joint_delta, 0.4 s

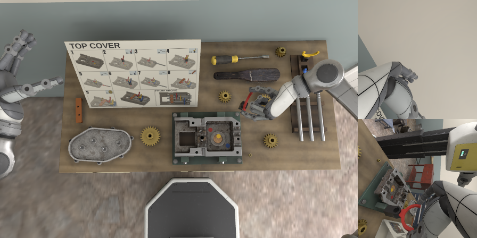R joints 39 59 -49 91 -51 73 26, 526 -164 197, 32 70 -64, -91 41 -1, 41, tips 12 10 134, 16 88 136, 7 48 68, -11 46 61. L joints -21 92 9 125 -49 -20 -130, 549 347 510, 60 -80 9, -80 -60 3, 104, tips 9 10 133, 25 -112 135, 7 -113 135, -11 -113 131. Torso joints 814. Base. Camera 318 53 1051, 18 1 -98, -1 -100 -1

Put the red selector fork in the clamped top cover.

R564395426494458584468485t501523497i501478497m500500500r500500500 L499499501500500501500500 B500500500
